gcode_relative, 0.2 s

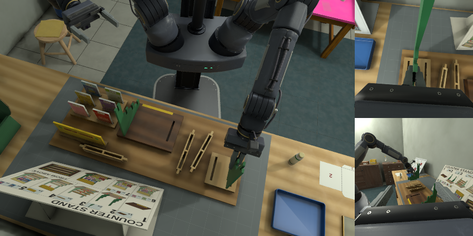R 301 -338 311, 62 78 -7, 79 -61 10, 110. L 667 116 119, 51 -14 -85, -27 -96 0, 6. Base. Camera 914 -93 874, -48 2 -88, -4 100 5

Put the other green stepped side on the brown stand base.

T2 G91 G1 X-24.2 Y-35.6 Z5.5 A0.0 B0.0 C0.0 S0.0
